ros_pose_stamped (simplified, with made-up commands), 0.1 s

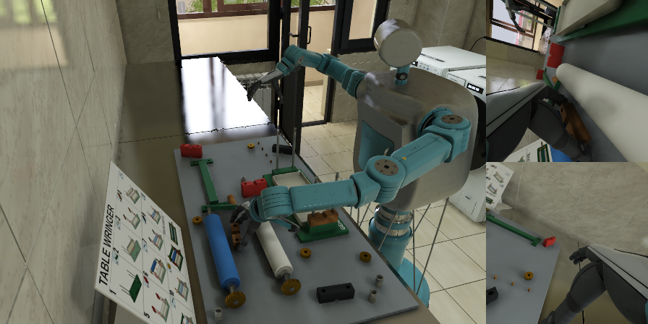R 446 -372 181, 17 22 -96, 97 -20 12, 96, tips 15 -21 118, 21 115 119, 5 115 120. L 718 237 32, 50 -7 -86, 13 99 0, 96, tips 15 11 123, 21 -102 126, 4 -105 125. Base. Camera 883 992 713, -21 -84 -50, -97 25 -2
right_pose: {position: {x: 0.4463, y: -0.3720, z: 0.1812}, orientation: {x: -0.764, y: -0.630, z: -0.134, w: 0.031}}
right_gripper: {position: 0.0960}
right_thumb: {thumb_x: 0.0154, thumb_y: -0.0209, thumb_z: 0.1183}
right_index: {index_x: 0.0208, index_y: 0.1147, index_z: 0.1191}
right_middle: {middle_x: 0.0046, middle_y: 0.1150, middle_z: 0.1198}
left_pose: {position: {x: 0.7180, y: 0.2369, z: 0.0323}, orientation: {x: 0.065, y: 0.963, z: -0.017, w: 0.259}}
left_gripper: {position: 0.0960}
left_thumb: {thumb_x: 0.0153, thumb_y: 0.0109, thumb_z: 0.1231}
left_index: {index_x: 0.0210, index_y: -0.1016, index_z: 0.1256}
left_middle: {middle_x: 0.0042, middle_y: -0.1046, middle_z: 0.1254}
base: {forward: 0.0000, left: 0.0000, turn_left: 0.000}

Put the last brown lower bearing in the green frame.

right_pose: {position: {x: 0.4463, y: -0.3719, z: 0.1813}, orientation: {x: -0.764, y: -0.630, z: -0.134, w: 0.031}}
right_thumb: {thumb_x: 0.0156, thumb_y: -0.0210, thumb_z: 0.1183}
right_index: {index_x: 0.0208, index_y: 0.1149, index_z: 0.1189}
right_middle: {middle_x: 0.0046, middle_y: 0.1149, middle_z: 0.1198}
left_pose: {position: {x: 0.7177, y: 0.2369, z: 0.0320}, orientation: {x: 0.065, y: 0.963, z: -0.017, w: 0.261}}
left_gripper: {position: 0.0958}
left_thumb: {thumb_x: 0.0153, thumb_y: 0.0104, thumb_z: 0.1235}
left_index: {index_x: 0.0210, index_y: -0.1053, index_z: 0.1249}
left_middle: {middle_x: 0.0043, middle_y: -0.1048, middle_z: 0.1253}
